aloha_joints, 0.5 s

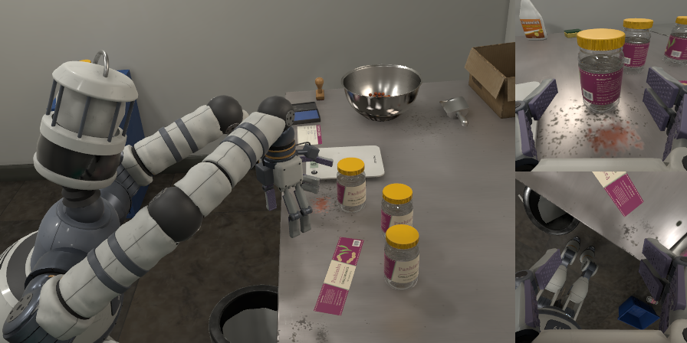R joints 147 -13 78 45 -53 -100 -157, 440 79 220, 0 -1 -100, 57 -82 0, 94. L joints 137 20 -45 99 129 -99 34, 519 436 90, 93 -34 -14, -34 -94 0, 102. Torso joints 371. Camera 523 -905 948, -11 84 -53, 99 7 -10
[2.400, 0.346, -0.787, 1.722, 2.243, -1.724, 0.589, 0.85, 2.568, -0.225, 1.362, 0.781, -0.933, -1.752, -2.747, 0.78, 0.371]

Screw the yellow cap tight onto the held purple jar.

[2.350, 0.316, -0.678, 1.581, 2.309, -1.579, 0.628, 0.85, 2.574, -0.225, 1.364, 0.780, -0.932, -1.755, -2.746, 0.78, 0.370]
